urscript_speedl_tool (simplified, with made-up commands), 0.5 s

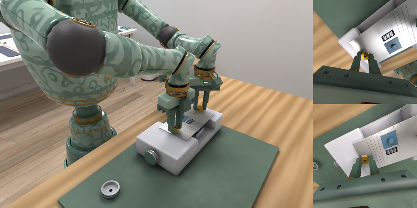R 60 408 555, 0 100 0, 75 0 66, 22. L 160 410 680, 0 100 0, -100 0 -7, 22. Base. Camera 513, 0 51 86, 100 0 0

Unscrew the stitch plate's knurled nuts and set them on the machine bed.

right: speedl(in_tool([0.000, 0.000, -0.002, 0.01, 0.00, -1.93]), a=5)
right: rq_move(229)
left: speedl(in_tool([0.000, -0.001, -0.001, -0.01, 0.00, -1.93]), a=5)
left: rq_move(229)
set_base([0.000, 0.000, 0.000])
